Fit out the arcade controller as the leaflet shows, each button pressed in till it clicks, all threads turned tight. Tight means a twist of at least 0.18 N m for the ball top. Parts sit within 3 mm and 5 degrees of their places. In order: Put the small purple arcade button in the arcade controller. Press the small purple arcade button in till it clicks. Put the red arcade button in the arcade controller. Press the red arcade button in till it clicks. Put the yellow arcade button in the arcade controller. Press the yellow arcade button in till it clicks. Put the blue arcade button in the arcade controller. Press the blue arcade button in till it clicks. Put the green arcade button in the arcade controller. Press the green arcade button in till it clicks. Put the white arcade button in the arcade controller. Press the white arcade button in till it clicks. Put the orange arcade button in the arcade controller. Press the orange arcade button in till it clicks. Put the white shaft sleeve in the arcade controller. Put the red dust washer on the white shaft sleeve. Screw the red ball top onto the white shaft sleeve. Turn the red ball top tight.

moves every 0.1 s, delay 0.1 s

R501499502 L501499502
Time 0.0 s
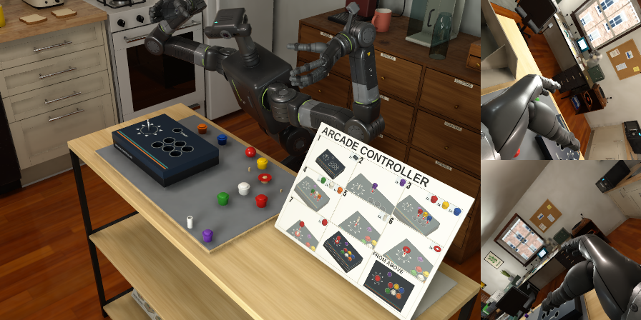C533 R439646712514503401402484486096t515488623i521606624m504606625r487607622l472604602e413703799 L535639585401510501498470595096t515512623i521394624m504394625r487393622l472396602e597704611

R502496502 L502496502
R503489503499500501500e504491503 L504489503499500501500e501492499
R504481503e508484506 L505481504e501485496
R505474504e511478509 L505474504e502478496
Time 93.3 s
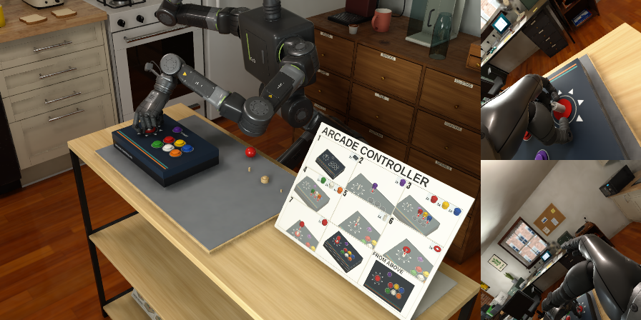C533 R439614712514503401402484486096t515488623i521606624m504606625r487607622l472604602e427674808 L428714622500600500567500574021t516478607i517430608m506455563r490457556l478458551e512694610

Lt500500501i500501500
L501498501t500501500i500499500
L501497501t500502500i500498500
L501492500t500503500i500497500
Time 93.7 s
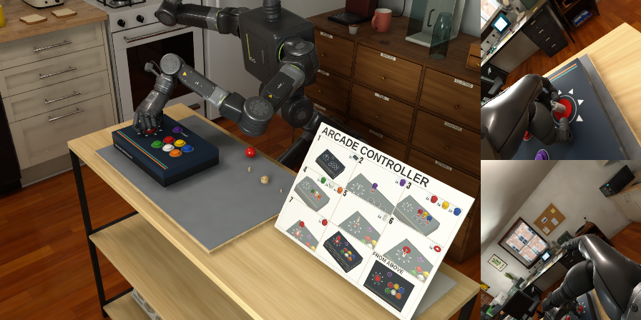C533 R438614712514503401402484486096t515488623i521606624m504606625r487607622l472604602e427674808 L428714622500600500567500574022t516479607i517429609m506455563r490457556l478458551e512694610

L501484500t499504500i499497500
L506475499t499508504i498491502m500501505r500501502l500501503
L515469497t498511511i498490508m500501506r500502506
L518473496t499508509m500500506r500501504l501502506
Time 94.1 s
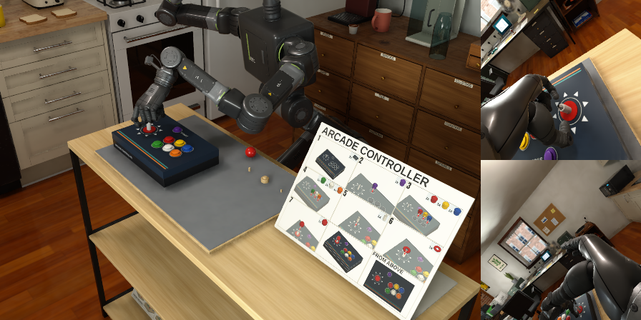C533 R438614712514503401402484486096t515488623i521606624m504606625r487607622l472604602e427674808 L430705622500600500567500574035t515488612i515420612m506456567r490458558l478459553e512691609

L511485498t499504505i500495506m500500506r501503504
Lt498500500m500500505r500502504l500500503
Lt500500499l500500502
L501499500t501500500m500500502r500500502
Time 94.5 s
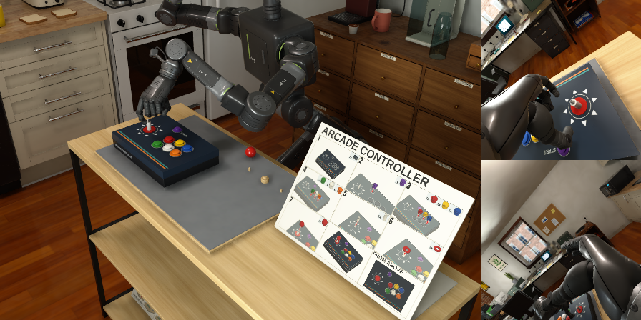C533 R438614712514503401402484486096t515488623i521606624m504606625r487607622l472604602e427674808 L433702621500600500567500574041t514491617i515415618m506456573r490461564l478460558e513689608

hold
Lt501502502i501497502m500500505r500500501
Lt501508505i503490506m499498521
Lt501514507i504485507m498478542r500499501
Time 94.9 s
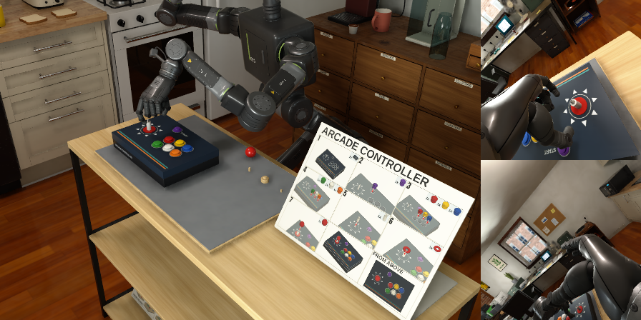C533 R439614712514503401402484486096t515488623i521606624m504606625r487607622l472604602e427674808 L433702621500600500567500574046t515495619i516410621m506457581r490461565l478461559e513689608

Lt500516504i507485503m500446544r500499501l501500501
Lt499511501i506493501m501447528
Lt500506500i504496500m502460508
Lt500503500i501498500m501482500
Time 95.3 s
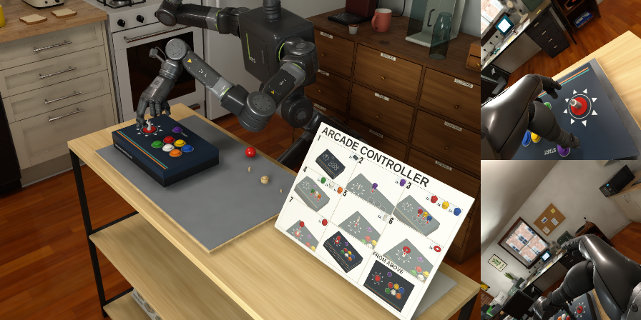C533 R439614712514503401402484486096t515488623i521606624m504606625r487607622l472604602e427674808 L433702621500600500567500574096t515511623i523395625m506401626r490460566l479461560e513689608

hold
Li500499500
L502499500t500493501i500503501m500503500
L511496498500499500500t500488501i500509501m500509500e508496495
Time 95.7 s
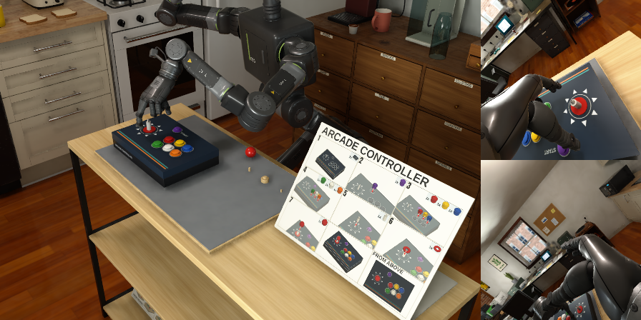C533 R439614712514503401402484486096t515488623i521606624m504606625r487607622l472604602e427674808 L433702621500600500567500574096t515510623i523396625m506394625r490460566l479461560e513689608

L523494495501496500500t500484501i500512501m500511500e517491489
L536495492503490500500t499487500i500510499m500511499e528484483
L546499489504485499500t499488500i500509499m500512500e535480481
L552501487505480499500t500493500i500510500m500512500e541477481
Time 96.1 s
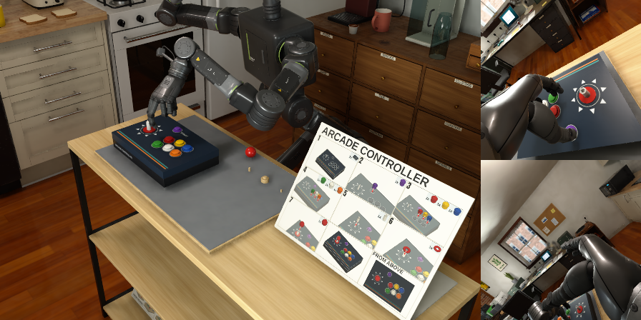C533 R439614712514503401402484486096t515488623i521606624m504606625r487607622l472604602e427674808 L446701618500600503558498582068t515493624i523410625m506409625r490460566l479461560e524684602

L555503487506476498500t500493500i500502500m500502500e542477484
L555505487507474498500t501485499i500505500m500503499r500500498l500500498e542478488
L556505487507473498500t500499500m500504500r500500501l500501500e544478491
L556506487507473498500t500496500i500505500m500506500r500500499l500500499e546478494
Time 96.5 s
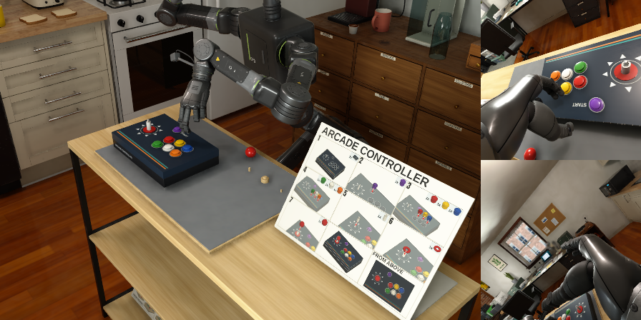C533 R439614712514503401402484486096t515488623i521606624m504606625r487607622l472604602e427674808 L468703613499599511526489596050t515481624i523417625m506415625r490460565l479461559e542675596

L556507487507473498500t500507500i501502500r500500501l500500501e547481497
L555508488507474498500m500501500e545490500
L554510488506475498500e544500502
L549513489505479498500t500502500e542505504
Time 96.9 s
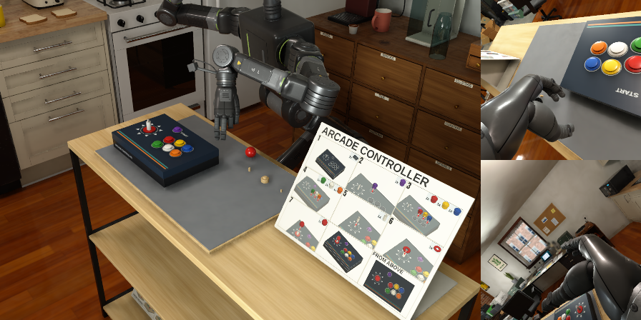C533 R439614712514503401402484486096t515488623i521606624m504606625r487607622l472604602e427674808 L490707608495598519489480597053t515487624i524419625m506419625r490460566l479461559e562670596

L542515491504483498500
L531516494503489499500
L521516497502493499500
L511510499
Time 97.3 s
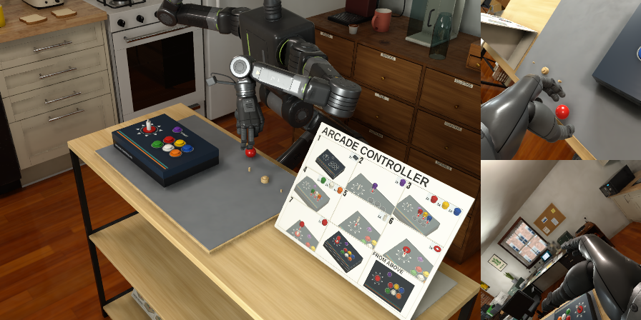C533 R439613712514503401402484486096t515488623i521606624m504606625r487607622l472604602e427674808 L504714606492597523471476593054t515488624i524419625m506419625r490460566l479461559e575673598

hold
hold
hold
hold
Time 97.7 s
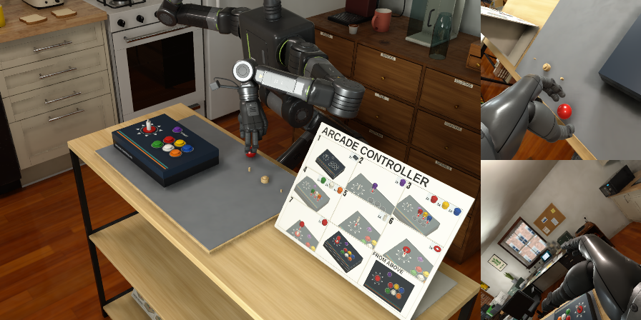C533 R439614712514503401402484486096t515488623i521606624m504606625r487607622l472604602e427674808 L505715606492597523470476592054t515488624i524419625m506419625r490460566l479461559e576673598

hold
L499499501
hold
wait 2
L507510500t500495500i500505500m500505500
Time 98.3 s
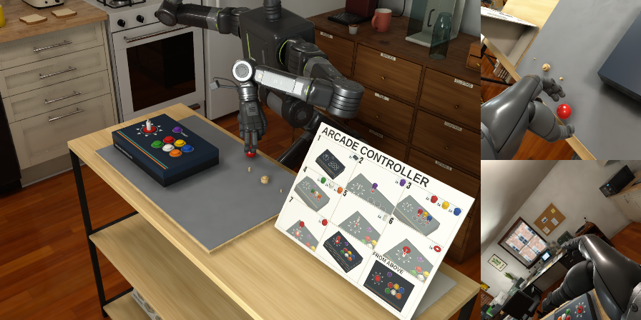C533 R439614712514503401402484486096t515488623i521606624m504606625r487607622l472604602e427674808 L505715606492597523471476592054t515488624i524419625m506419625r490460566l479461559e576673598

L512520500
L513521500t500495500i500505500m500505500
L509514500t500496500i500505500m500504500
L505507500t500496500i500505500m500504500
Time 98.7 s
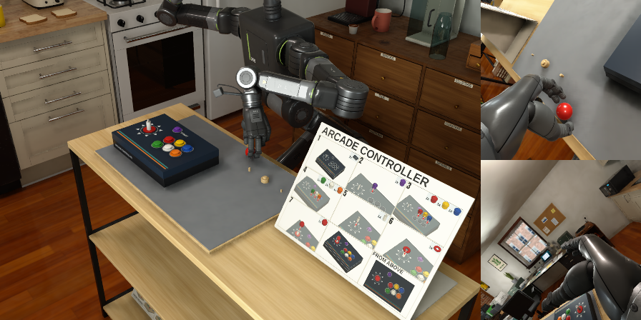C533 R439614712514503401402484486096t515488623i521606624m504606625r487607622l472604602e427674808 L509722605493597523471476592044t515483624i524424625m506424625r490460566l479461559e581675600

Li500505500m500504500
Lt500496500i500505500m500504500
Li500505500m500504500
Lt500496500i500505500m500504500
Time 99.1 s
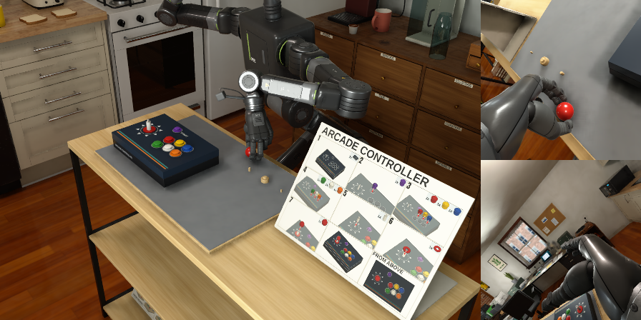C533 R439614712514503401402484486096t515488623i521606624m504606625r487607622l472604602e427674808 L509723605492597523471476592034t515479624i524431625m506429625r490460566l479461559e582675600

Lt500502500i500505500m500504500
Li499500500m500504500
Lm500504500
Lm500504500
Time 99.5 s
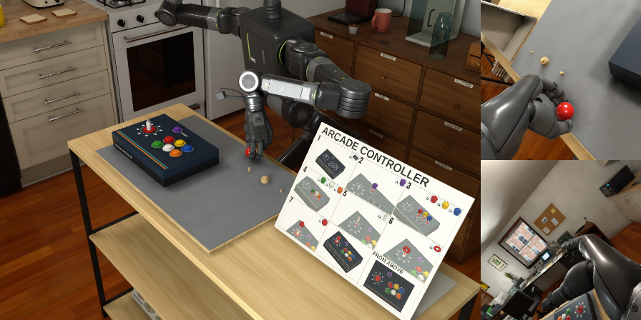C533 R439614712514503401402484486096t515488623i521606624m504606625r487607622l472604602e427674808 L509723605492597523471476592032t515481624i524433626m506434625r490460566l479461559e582675600

Lt500498500i500502500m501500500
Lt500493499i500504499m500501499r500500499l500500499
L500495501t500491499i500504499r500500497l500500497
L500488500t500493499m499503499l501500497
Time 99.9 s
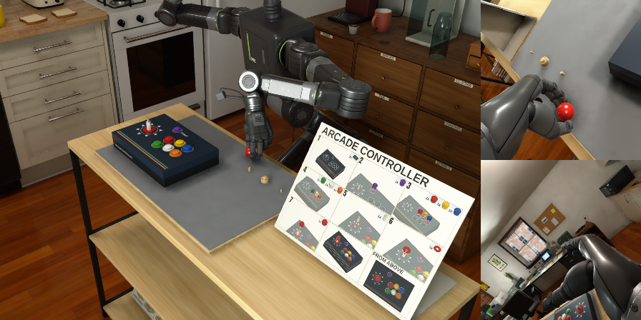C533 R439614712514503401402484486096t515488623i521606624m504606625r487607622l472604602e427674808 L509723605492597523471476592030t515480624i524434625m506435625r490460566l479461559e582675600

L494480502500498500500t500493499i500504499m500504499r500500497
L484475504500496500500t501492499i499506499m500505499r500500497l501499498
L471475507500493500500t501490498m500505498l500500498e459490490
L460478509500490500500r500500497l500500498e450481490
